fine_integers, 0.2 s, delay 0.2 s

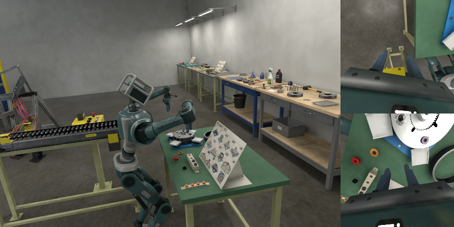R 424 -88 167, 1 1 -100, 76 65 1, 37. L 425 425 201, 0 0 -100, -49 -87 0, 50. Base. Camera -204 -1638 819, 28 91 -29, 94 -32 -8
42440,-8779,16696,13209,28473,187,3708,42470,42492,20058,30381,-7986,-26,5027,0,0,0

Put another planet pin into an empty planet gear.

38670,-20207,13911,13223,28516,60,3708,42470,42456,20058,30393,-7989,-27,5027,4,-8,-3
